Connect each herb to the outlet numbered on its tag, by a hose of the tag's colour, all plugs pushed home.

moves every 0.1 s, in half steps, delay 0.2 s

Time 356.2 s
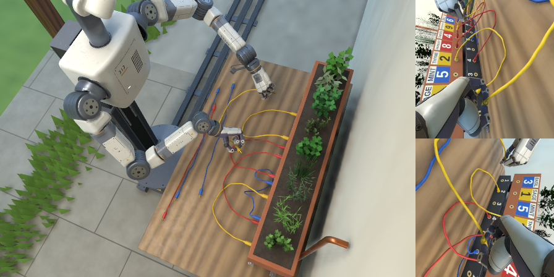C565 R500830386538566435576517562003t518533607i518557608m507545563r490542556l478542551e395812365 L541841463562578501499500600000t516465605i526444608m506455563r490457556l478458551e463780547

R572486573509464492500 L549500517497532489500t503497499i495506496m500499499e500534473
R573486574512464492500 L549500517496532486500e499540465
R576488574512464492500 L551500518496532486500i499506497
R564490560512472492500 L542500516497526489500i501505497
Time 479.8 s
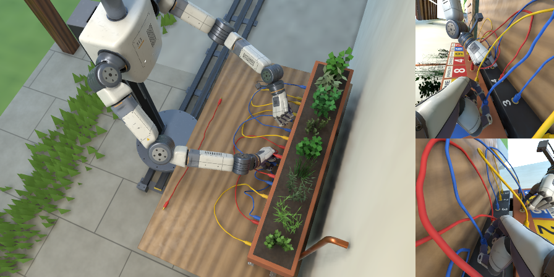C565 R537850374562575476536500593003t517533608i518556609m506545562r490543555l478542551e423794373 L555825414566570471541500591003t518467606i519442608m506455562r490457556l478458550e485787512

R499498499 Lt500494497i502508495
R492498500 Lt500492497i502509495
R492500500 Lt500491496i502510494
R494500497 Lt500492496i501509495
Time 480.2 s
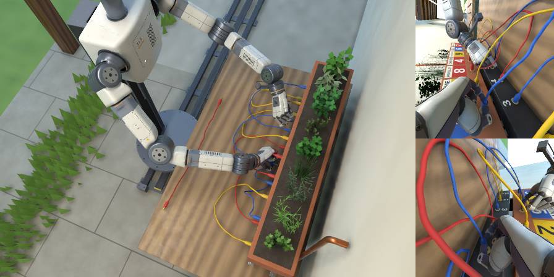C565 R536850375562575476536500593003t517533608i518556609m506545562r490543555l478542551e422794372 L555825414566570471541500591003t518467606i519442608m506455562r490457556l478458550e485787512

R498496496 Lt500491495i502510494
R500496494 Lt500490495i502511494
R504496496 Lt500489494i502512493
R505498494 Lt500490495i502511494
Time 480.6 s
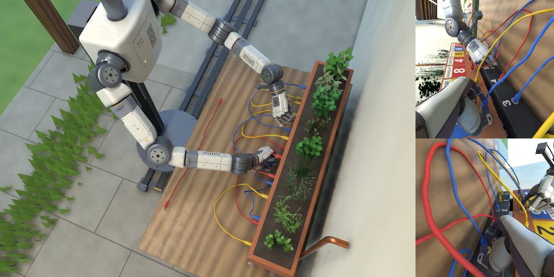C565 R535850375561575476537501593003t517533608i518556609m506545562r490543555l478542551e421794371 L556825414566570471541500591003t518467606i519442608m506455562r490457556l478458550e485787512

R505498494 Lt501489494i503512493
R505498494
hold
hold
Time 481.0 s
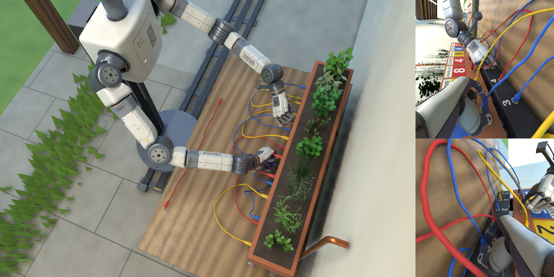C565 R536850374561575475537501593003t517533608i518556609m506545562r490543555l478542551e422794372 L556825414566569471540500592002t518466606i524444608m506455562r490457556l478458550e485787512

hold
R499498499
R496498499
R496500499
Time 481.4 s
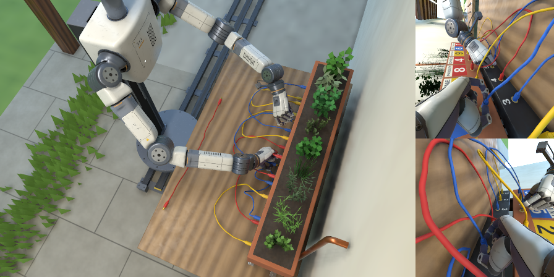C565 R536850374561575475537501593003t517533608i518556609m506545562r490543555l478542551e422794372 L556825414566569471540500592001t517466606i526444608m506455562r490457556l478458550e485787512

R497500500
R500500500 Lt502490495
R503502500
R505502497
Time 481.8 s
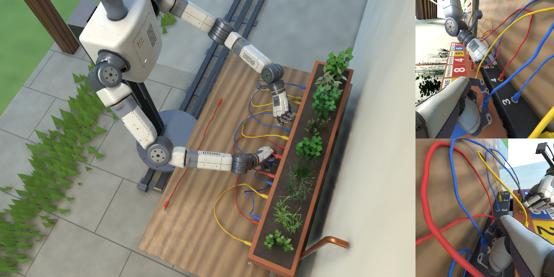C565 R535850375561575475537501593003t517533608i518556609m506545562r490543555l478542551e421794371 L556825414566569471540500592001t517466606i526444608m506455562r490457556l478458550e485787512

R508500497 Lt503489495i495511492
hold
R505500497
hold
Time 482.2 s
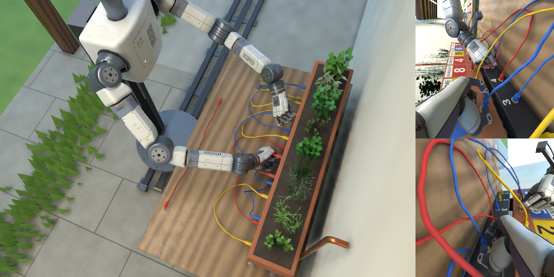C565 R536850375561575476537500593003t517533608i518556609m506545562r490543555l478542551e422794372 L556825414566569471540500591002t518466606i524444608m506455562r490457556l478458550e485787512

hold
R503500497
hold
hold
R499500499 Lt503489494
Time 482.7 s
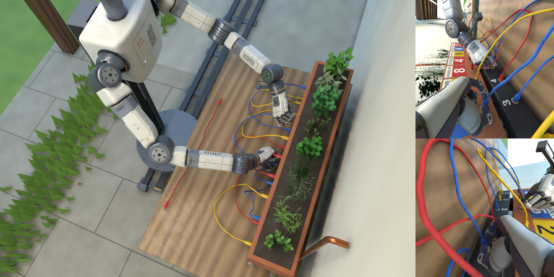C565 R536850374562575476537500593003t517533608i518556609m506545562r490543555l478542551e422794372 L556825414566570471540500591002t519466606i523443608m506455562r490457556l478458550e485787512

R496500502
R494502500
Lt502490495i497510493
R499502499 Lt501494497i497507496
R500502500 Lt500495498i498505497
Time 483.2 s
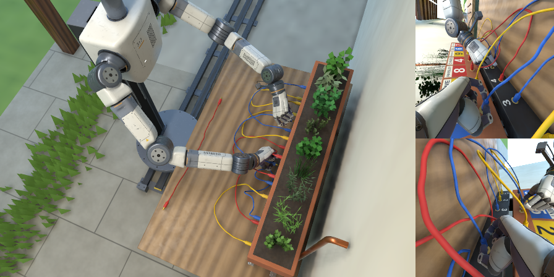C565 R536850375561575476537500593003t517533608i518556609m506545562r490543555l478542551e421794372 L556825414566570471540500591002t520466606i523443608m506455562r490457556l478458550e485787512

R504502498 Lt499494497
R507502498 Lt499495497i500505498
R508500497
hold
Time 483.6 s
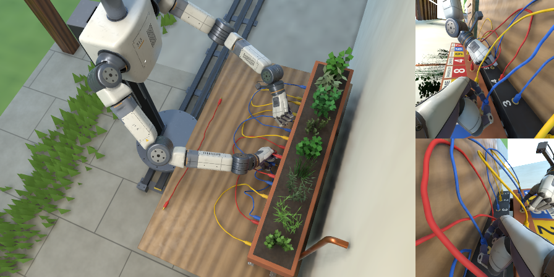C565 R536850375561575476537500593003t517533608i518556609m506545562r490543555l478542551e422794372 L555825414566570471541500591003t520467607i519443608m506455562r490457556l478458550e485787512

hold
hold
hold
hold
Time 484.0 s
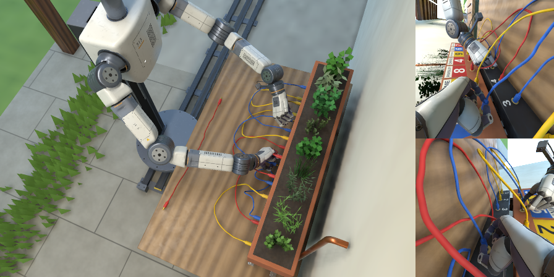C565 R536850374561575476537500593003t517533608i518556609m506545562r490543555l478542551e422794373 L555825414566570471541500591003t520467607i518442608m506455562r490457556l478458550e485787512

R499502499
R496502502
R496500502
R497500500
R499502501
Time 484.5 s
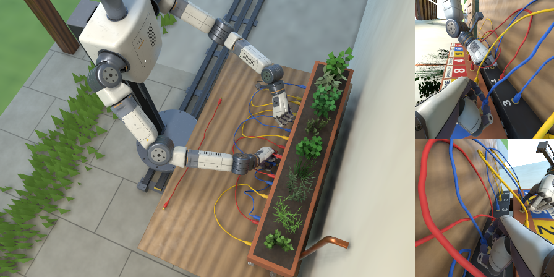C565 R536850375561575476537500593003t517533608i518556609m506545562r490543555l478542551e422794372 L555825414566570471541500591003t520467607i518442608m506455562r490457556l478458550e485787512

R501502501
R504500501
R508500500t501510494i502489493
R507500498t501507496i501492495 Lt499495497
